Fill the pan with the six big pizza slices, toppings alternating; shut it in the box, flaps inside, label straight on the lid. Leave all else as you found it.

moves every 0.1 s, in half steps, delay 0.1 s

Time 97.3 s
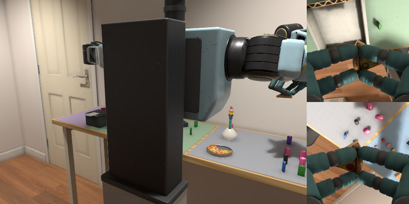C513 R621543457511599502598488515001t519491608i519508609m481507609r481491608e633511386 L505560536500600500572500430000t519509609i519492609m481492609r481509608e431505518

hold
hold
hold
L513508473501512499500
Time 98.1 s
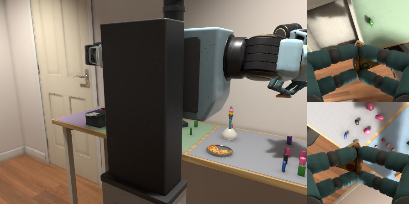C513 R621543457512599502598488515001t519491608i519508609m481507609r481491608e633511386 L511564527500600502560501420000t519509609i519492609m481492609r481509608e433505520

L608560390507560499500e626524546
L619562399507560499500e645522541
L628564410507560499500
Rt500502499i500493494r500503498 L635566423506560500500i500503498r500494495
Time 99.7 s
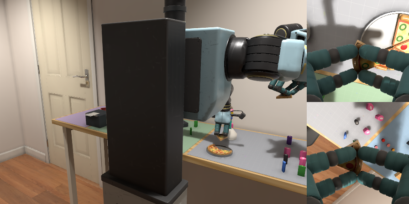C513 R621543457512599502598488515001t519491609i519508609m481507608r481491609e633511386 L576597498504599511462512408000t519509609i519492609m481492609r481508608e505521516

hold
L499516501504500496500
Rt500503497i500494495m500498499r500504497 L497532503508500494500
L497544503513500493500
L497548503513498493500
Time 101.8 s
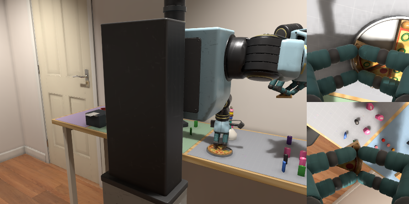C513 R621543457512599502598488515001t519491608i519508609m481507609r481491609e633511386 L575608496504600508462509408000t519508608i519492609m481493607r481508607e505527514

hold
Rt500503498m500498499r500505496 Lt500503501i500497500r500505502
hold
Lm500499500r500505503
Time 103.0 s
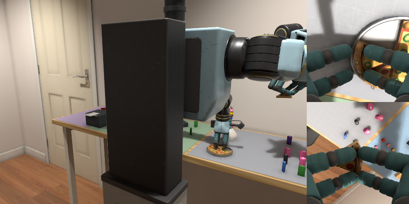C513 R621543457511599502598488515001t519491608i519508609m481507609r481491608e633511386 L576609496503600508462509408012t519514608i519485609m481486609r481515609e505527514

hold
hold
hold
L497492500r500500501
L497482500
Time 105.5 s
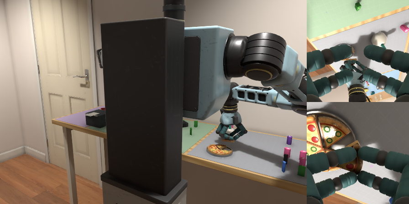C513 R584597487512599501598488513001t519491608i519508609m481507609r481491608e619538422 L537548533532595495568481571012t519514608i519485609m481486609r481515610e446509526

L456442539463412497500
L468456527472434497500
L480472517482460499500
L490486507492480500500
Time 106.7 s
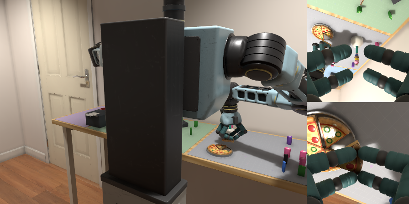C513 R584597488512599502598488513001t519491608i519508609m481507609r481491608e619538422 L529538541537593492521500598012t519514608i519485609m481486609r481515610e438506523

hold
L501498496
hold
hold
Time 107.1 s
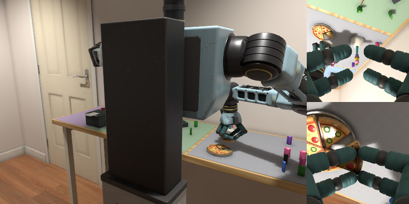C513 R584597488512599502598488513001t519491609i519508609m481507609r481491608e619538422 L529538540537593492521500598012t519514608i519485609m481486609r481515610e438506523

R503516500503502491500
R504532499504502484500
R504546499504502479500
R503550497503500477500
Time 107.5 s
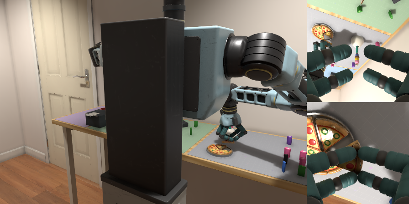C513 R585600488515599502598485512001t519491609i519508609m481507609r481491608e618539423 L529538540537593492521500598012t519514608i519485609m481486609r481515610e438506523

R503540497
R500528497t500503498
R494514497501500496500
R487506496
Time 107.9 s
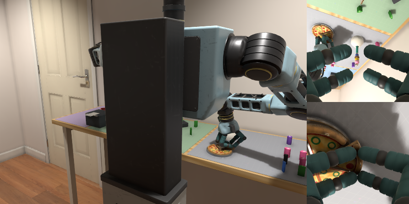C513 R585607488525597503596475512001t519491609i519508609m481507609r481491608e615542424 L529538540537593492521500598012t519514608i519485609m481486609r481515610e438506523

R484502496
R484502496501500501500
R489504497500500508500
R494504497499500516500
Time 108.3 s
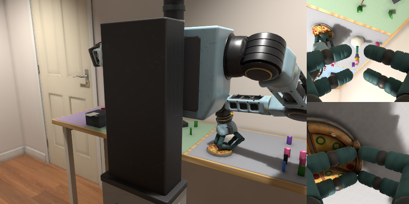C513 R583607488525597504596475512001t519491608i519508609m481507609r481492608e614542425 L529538540537593492521500598012t519514608i519485609m481486609r481515610e438506523

R500506497497500520500
R500506497497500520500
R501504499
Rt500502499i500496497m500497498r500502498
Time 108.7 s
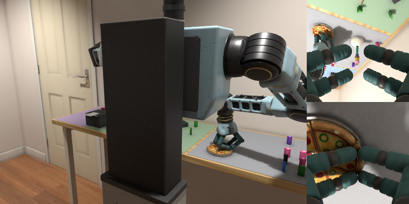C513 R582608487516599503598484512001t519491608i519508609m481507609r481492608e615543423 L529538540537593492521500598012t519514608i519485609m481486609r481515610e438506523

Rt500501499i500499499m500499499r500501499
Rt500499500i500501500m500501500r500499500
Rt500497500i500504500m500504500r500497500
Rt500495500i500505500m500505500r500495500
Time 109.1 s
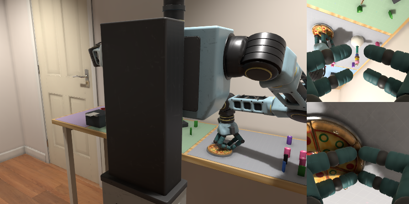C513 R582609487514599502598486512002t519491608i519509609m481507609r481492607e616543422 L529538540537593492521500598012t519514608i519485609m481486609r481515610e438506523

Ri500505500m500506500r500495501
Rt500497501
Rm500503500r500498501
hold
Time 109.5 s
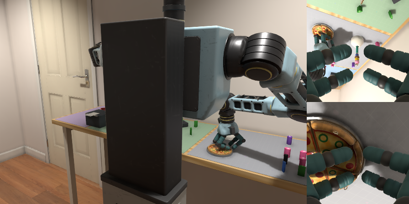C513 R582609488514599502598486512012t519486608i519514609m481513609r481487608e616543422 L529538540537593492521500598012t519514608i519485609m481486609r481515610e438506523

Rr500499501
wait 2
Lt500502503i500498503m500498503r500501502
Lt500513514i500488514m500487514r500512513
Lt500530522i500469522m500468522r500531521
Lt500541519i500456519m500456519r500544519
Lt500538508i500461510m500461510r500539510
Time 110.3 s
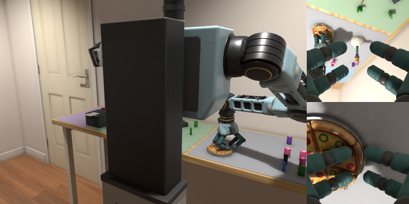C513 R582609488514599502598486512013t519486609i519514609m481515609r481486609e616543422 L529538540537593492521500598037t519528623i519474622m481474622r481526622e438506523

Li500477502m500477502r500522502
Lt500510499i500488499m500488499r500512499
hold
hold
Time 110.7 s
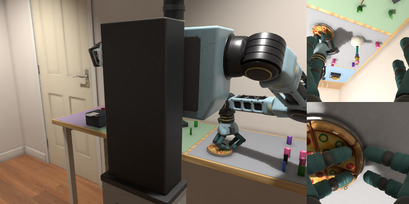C513 R582609488514599502598486512013t519486609i519514609m481515609r481486609e616543422 L529538540537593492521500598112t519565631i519437632m481437632r481563632e438506523

R500492497 Lt500488500i500511500m500512500r500489500
R500482497 Lm500512500
R500468497 Lt500490499i500511499m500511499r500489499
R500456497e513482507 Lt500490499i500509499m500510499r500491499
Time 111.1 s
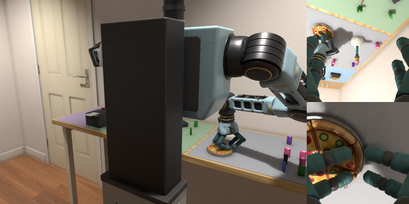C513 R582608487514599502598486512013t519486609i519514609m481515609r481486609e616542422 L529538540537593492521500598098t519556632i519442632m481443632r481558632e438506523

R493446496500500503500 Lt500489500i500510500m500511500r500490500e503498503
R483440489499500507500 Lt500488500i500511500m500512500r500488500
R469434480497500511500 Lt500488500i500512500m500512500r500488500
R456434473497500517500 Lt500488500i500511500m500512500r500489500
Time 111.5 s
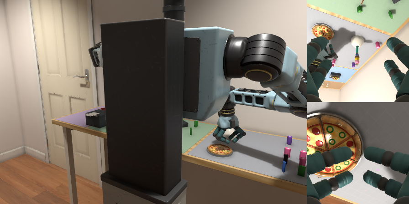C513 R581600487512599502598488512013t519486609i519514609m481515609r481486609e618539423 L529538540537593492521500598074t519544631i519453631m481455631r481547631e438506523

R450452474496500518500 Lt500488500i500511500m500512500r500489500
R455474475496500518500 Lt500488500i500512500m500512500r500488500
R469490483 Lt500488500i500512500m500512500r500488500
Lt500495500i500512500m500511500r500488500
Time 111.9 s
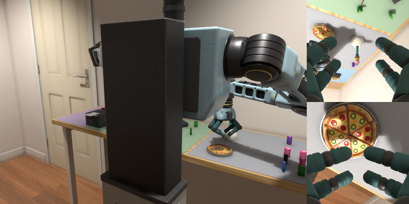C513 R573591483502600501599498513013t519486609i519514609m481515609r481486609e619539422 L529538540537593492521500598043t519527631i519468631m481470631r481532631e438506523

Lt500495500i500506500m500505500r500494500
Li500506500m500504500r500494500
R500500497 Lt500496499i500505499m500505499r500495499
Lt500499500i500501500m500501500r500499500
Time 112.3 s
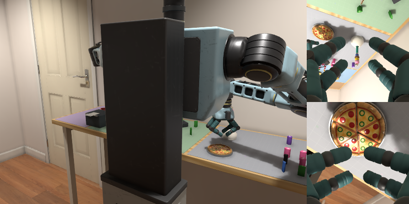C513 R571591482500600500599500512013t519486609i519514609m481515609r481486609e618539422 L529538540537593492521500598029t519521631i519476631m481477631r481523631e438506523

Rt500498503i500502503m500502503r500498503 Lt500496499i500506498m500506498r500494498
Rt500488514i500512514m500512514r500488514 Lt500494498i500510497m500510497r500490497
Rt500471521i500531522m500531522r500469522 Lt500493498i500512497m500511497r500489497
Rt500459518i500544519m500543519r500456519 Lr500491498
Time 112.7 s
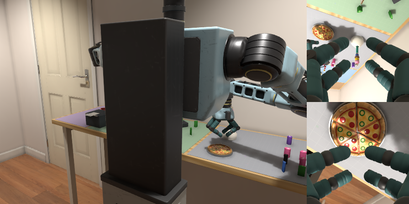C513 R571591482500600500599500512019t519482614i519517613m481518613r481483613e618539422 L529538540537593492521500598018t519517630i519483630m481483630r481517630e438506523

Rt500462508i500539509m500539509r500461509 Lr500495499
Ri500523502m500523502r500477502 Li500502499r500498499
Rt500489499i500512499m500512499r500488499
hold
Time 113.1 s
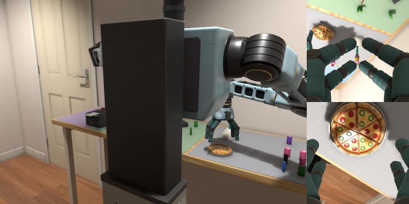C513 R571591482500600500599500512107t518437631i519560632m481561632r481440632e619539422 L529538540537593492521500598006t519513629i519491628m481491628r481509628e438506523

Rt500499500
Lt500508502i500488503m500489503r500512503
hold
Li500490503r500510503
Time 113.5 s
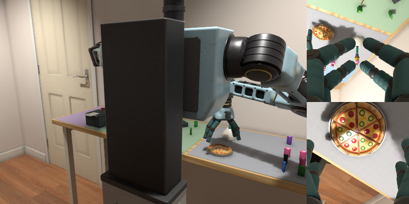C513 R571591482500600500599500512112t518434631i519566631m481566631r481434631e619539422 L529538540537593492521500598014t519516630i519486629m481487629r481514629e438506523

R499508504
R499522513501498501500
R497540520
R499554518
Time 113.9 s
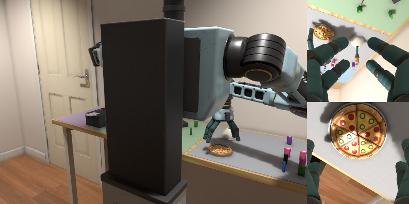C513 R571593484500600500599500513112t518434631i519566631m481566631r481434631e618540422 L529538540537593492521500598024t519520631i519480631m481480631r481520631e438506523

R499558513
R497554506
R499544501
R499536499
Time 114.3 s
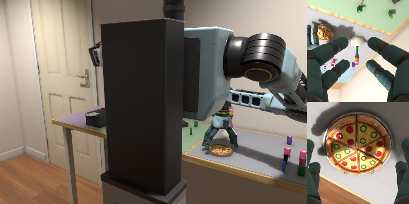C513 R571603486499600500599501513112t518434631i519566631m481566631r481434631e615543423 L529538540537593492521500598024t519520631i519480631m481480631r481520631e438506523

R500526497
R500518497
hold
hold
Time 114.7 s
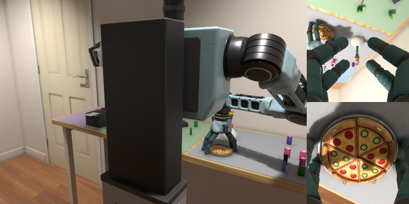C513 R571607486499600500599501513112t518434631i519566631m481566631r481434631e614545423 L529538540537593492521500598024t519520631i519480631m481480631r481520631e438506523

R500502497
Rt500511500i500489500m500489500r500511500
Rt500506502i500491503m500491503r500509503
Rt500512503i500481504m500480504r500519504
Rt500517502i500472503m500472503r500528503
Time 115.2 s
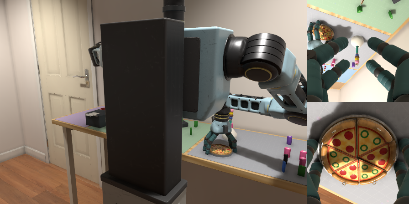C513 R571607486500600501599500513105t518440632i519561631m481562631r481439632e614545423 L529538540537593492521500598024t519520631i519480631m481480631r481520631e438506523

R500500497t500516502
R500494497r500525502
R500480497
R501466499e510484507
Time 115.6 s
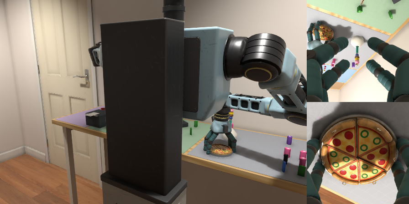C513 R571606486500600500599500513100t519443632i519558632m481558632r481442633e614545423 L529538540537593492521500598024t519520631i519480631m481480631r481520631e438506523

R501452499
R500442497
R500448497
R500464497
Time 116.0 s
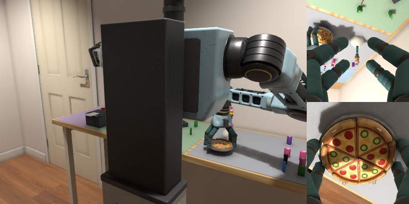C513 R571598486499600501599501513099t519443632i519558632m481558632r481442633e616541424 L529538540537593492521500598024t519520631i519480631m481480631r481520631e438506523

hold
hold
hold
hold
R500492497500474500500
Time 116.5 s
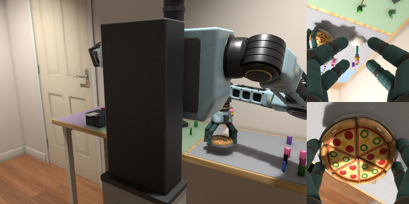C513 R571596486499600501599501513099t519443632i519558632m481558632r481442633e617541424 L529538540537593492521500598024t519520631i519480631m481480631r481520631e438506523

R500482497500444500500
R501470499500408500500
R501458499500382500500
R500450497500364500500e517452517
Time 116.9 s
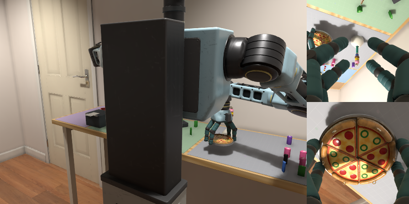C513 R571594486499600500592501538099t519443632i519558632m481558632r481442633e617539425 L529538540537593492521500598024t519520631i519480631m481480631r481520631e438506523

R500448497500356500500e517450517
R500446497501354499500e514450517
R500448497500354500500e511454514
R501450499500354500500e510458513
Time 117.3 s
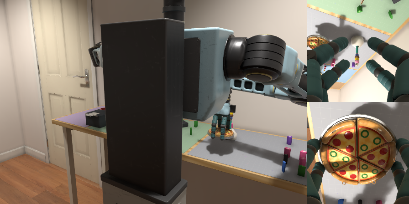C513 R571586486499600500538500592099t519443632i519558632m481558632r481442633e620531427 L529538540537593492521500598024t519520631i519480631m481480631r481520631e438506523

R501456499500354500500e507460513
R500464497500362500500
R500470497500374500500
R500480497500396500500
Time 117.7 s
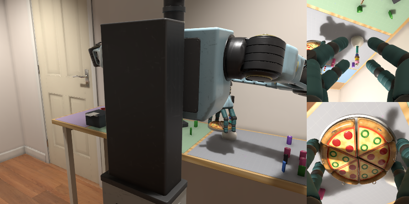C513 R571578486500600500450500587099t519443632i519558632m481558632r481442633e622524429 L529538540537593492521500598024t519520631i519480631m481480631r481520631e438506523

R500488497500420500500
R500492497500450500500
hold
hold
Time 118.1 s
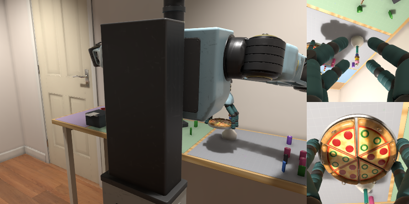C513 R571576486500600500419500559099t519443632i519558632m481558632r481442633e622522429 L529538540537593492521500598024t519520631i519480631m481480631r481520631e438506523

hold
hold
hold
B500502500
B498509500
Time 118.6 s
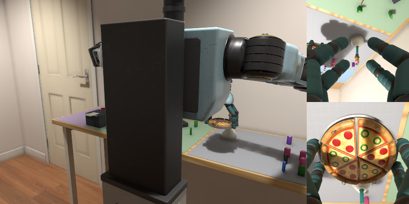C513 R571576486500600500417500556099t519443632i519558632m481558632r481442633e622522429 L529538540537593492521500598024t519520631i519480631m481480631r481520631e438506523

B497518500
R494498500 B495528500
B494536500
B493544499
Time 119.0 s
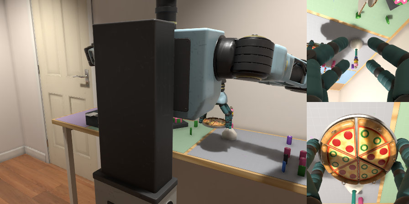C513 R561576491499600500417500556099t519443632i519558632m481558632r481442633e612522434 L519537545537593492521500598024t519520631i519480631m481480631r481520631e427506527

B492550499
B491555499
B490558500
B490560500
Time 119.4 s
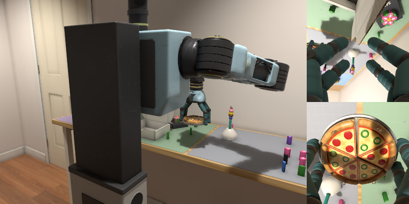C513 R542576499499600500417500556099t519443632i519558632m481558632r481442633e596522441 L501538554537593492521500598024t519520631i519480631m481480631r481520631e412506535

B490560499
R499498499 B490559499
B490557500
B491553500
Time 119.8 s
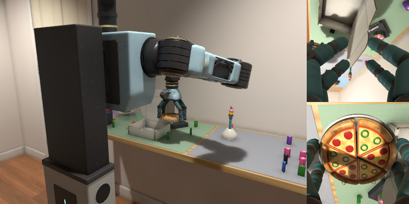C513 R517576511500600500417500556099t519443632i519558632m481558632r481442633e571522452 L476538565537593492521500598024t519520631i519480631m481480631r481520631e388506546

B492547499
B493540499
B495532500
B496523500
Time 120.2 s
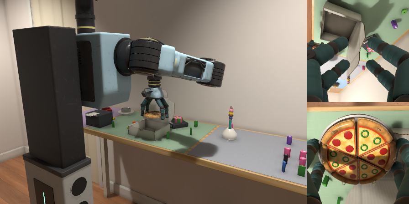C513 R499576519500600499417500556099t519443632i519558632m481558632r481442633e552522461 L457538573537593492521500598024t519520631i519480631m481480631r481520631e368506555

B498514500
hold
hold
R501500499 B500500500
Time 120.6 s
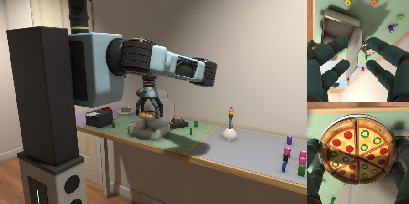C513 R495576521500600500417500556099t519443632i519558632m481558632r481442633e546522464 L453538575537593492521500598024t519520631i519480631m481480631r481520631e362506559

R490508516t499515502i501475502m501476502r501524502
R476520536i501475502m501476502r501524502
R468536555i501476502m501476502r501524502
R467548562i501476503m501476503r501524503
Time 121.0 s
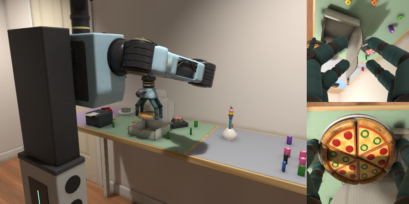C513 R493578525500600499417500556099t519442632i519558632m481558632r481442632e544523466 L453538575537593492521500598024t519520631i519480631m481480631r481520631e362506558

R474550555503500500500i501476503m501476503r501524503
R480544540i501475503m501476503r501524503
R487530521i501475503m501476503r501524503
R494514509i501475503m501476503r501524503
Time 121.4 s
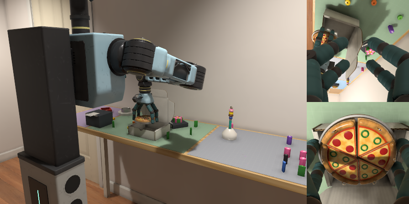C513 R488587534500600500417500556100t519443632i519558632m481558632r481442632e536527474 L453538576537593492521500598024t519520631i519480631m481480631r481520631e362506558

Ri501475503m501476503r501524503
Ri501475503m501476503r501524503
Ri501475503m501475503r501524503
Ri501475503m501475503r501524503
R509500511i501475503m501476503r501524503
R523506534i501475503m501476503r501524503
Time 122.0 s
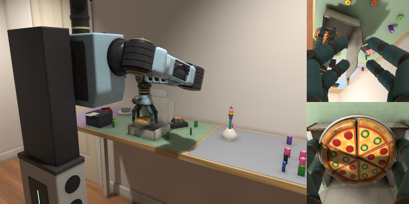C513 R488588535500600500417500556100t519443632i519558632m481558632r481442633e536527474 L453538576537593492521500598024t519520631i519480631m481480631r481520631e362506558

R533514549i501475503m501476503r501524503
R534522551i501475503m501475503r501524503
R527532538i501475503m501475503r501524503
R517538520i501475503m501476503r501524503
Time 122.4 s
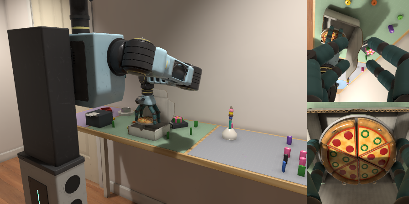C513 R492590541500600500417500556100t519443632i519558632m481558632r481442633e533527477 L453538576537593492521500598024t519520631i519480631m481480631r481520631e362506558

R507542507501498499500i501475502m501476502r501524502
R503544500i501475502m501476502r501524502
R501546499i501475503m501476503r501523503
R500546497i501475503m501476503r501523503
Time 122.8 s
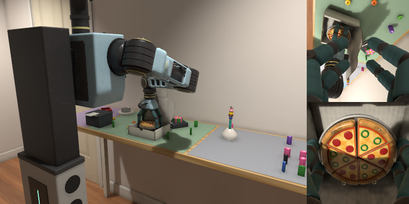C513 R494597544500600500417500556099t519443632i519558632m481558632r481442633e531530478 L453538576537593492521500598024t519520631i519480631m481480631r481520631e362506558

R500542497i501475503m501476503r501523503
R500534497i501475503m501476503r501524503
R499524496i501475503m501476503r501524503
Ri501475503m501476503r501523503
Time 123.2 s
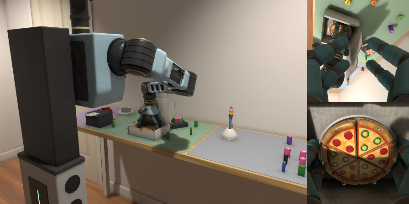C513 R494605544500600500417500556100t519443632i519558632m481558632r481442633e529534478 L453538576537593492521500598024t519520631i519480631m481480631r481520631e362506558

R500506497t500507501i501488502m501488502r501512502
Rt500499500i500499500m500499500r500500499
Rt500498500i500502500m500502500r500498500
Rt500497500i500503500m500503500r500497500
